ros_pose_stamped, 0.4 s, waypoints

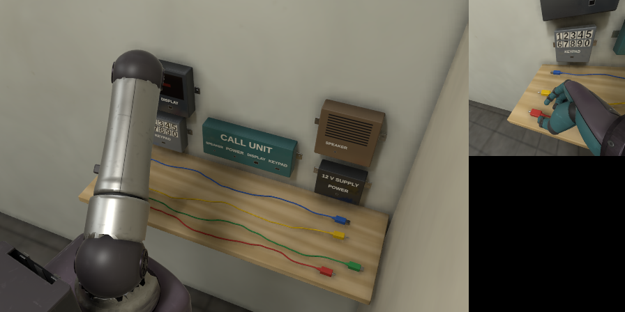R 372 368 43, -11 69 -72, 99 16 0, 15, tips 15 25 124, 15 68 125, 7 44 74, -10 40 66, -22 39 59. Base. Camera -195 -396 990, 63 39 -67, 53 -85 1
pose: {position: {x: 0.3718, y: 0.3679, z: 0.0435}, orientation: {x: -0.601, y: -0.705, z: -0.244, w: 0.287}}
gripper: {position: 0.0154}
thumb: {thumb_x: 0.0151, thumb_y: 0.0253, thumb_z: 0.1242}
index: {index_x: 0.0155, index_y: 0.0676, index_z: 0.1252}
middle: {middle_x: 0.0066, middle_y: 0.0437, middle_z: 0.0742}
ring: {ring_x: -0.0099, ring_y: 0.0398, ring_z: 0.0664}
little: {little_x: -0.0215, little_y: 0.0389, little_z: 0.0593}
base: {forward: 0.0000, left: 0.0000, turn_left: 0.000}

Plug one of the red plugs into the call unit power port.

pose: {position: {x: 0.3691, y: 0.3905, z: 0.0166}, orientation: {x: -0.601, y: -0.706, z: -0.243, w: 0.283}}
gripper: {position: 0.0155}
thumb: {thumb_x: 0.0151, thumb_y: 0.0262, thumb_z: 0.1243}
index: {index_x: 0.0152, index_y: 0.0684, index_z: 0.1254}
middle: {middle_x: 0.0065, middle_y: 0.0438, middle_z: 0.0741}
ring: {ring_x: -0.0104, ring_y: 0.0401, ring_z: 0.0658}
little: {little_x: -0.0213, little_y: 0.0389, little_z: 0.0591}
base: {forward: -0.0001, left: -0.0006, turn_left: 0.000}
